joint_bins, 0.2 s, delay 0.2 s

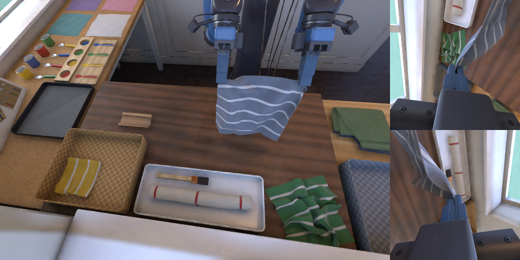R joints -12 10 141 -8 -110 -85, 506 -156 1139, 65 1 -76, 76 2 65, 2. L joints -29 13 136 -20 -111 -74, 501 64 1140, 66 1 -75, -75 -2 -66, 2. Torso joints 736. Base. Camera 895 -154 1540, -47 -12 -87, -13 99 -6

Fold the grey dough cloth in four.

128 128 128 128 128 128 0 128 128 128 128 128 128 2 128 128 128 128
